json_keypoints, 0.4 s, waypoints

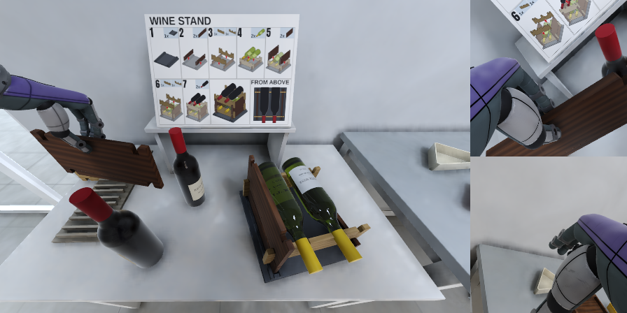R 387 -440 396, 32 -22 -92, 76 -52 39, 96, tips 15 -12 123, 21 106 124, 4 106 125, -13 107 122. L 423 293 314, -3 3 -100, -98 17 3, 7, tips 14 -34 125, 22 -56 126, 4 -57 125, -13 -56 122. Base. Head 0 43. Camera 171 0 513, 73 0 -68, 0 -100 0
{"right": {"points": [348.7, -414.2, 506.2, 342.7, -410.3, 373.1, 431.2, -470.5, 417.9], "thumb": [15.0, -12.0, 123.1], "index": [21.1, 105.6, 124.2], "middle": [4.0, 106.3, 125.3], "ring": [-12.5, 106.7, 121.6]}, "left": {"points": [427.1, 290.0, 434.1, 410.2, 295.8, 314.6, 436.8, 291.1, 313.7], "thumb": [14.0, -34.1, 124.6], "index": [21.7, -55.6, 126.2], "middle": [3.7, -56.6, 124.9], "ring": [-12.8, -56.2, 121.7]}, "base": [0.0, 0.0, 0.000], "head": [0.001, 0.751]}

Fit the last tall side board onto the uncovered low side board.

{"right": {"points": [349.0, -414.5, 506.1, 343.0, -410.5, 373.0, 431.5, -470.7, 417.8]}, "left": {"points": [393.9, 139.8, 453.9, 377.5, 147.0, 334.8, 395.8, 139.0, 333.5], "thumb": [13.5, -53.0, 117.7], "index": [20.4, -43.2, 121.3], "middle": [4.2, -52.3, 123.5], "ring": [-12.5, -52.4, 120.8]}, "base": [0.0, 0.2, 0.000]}
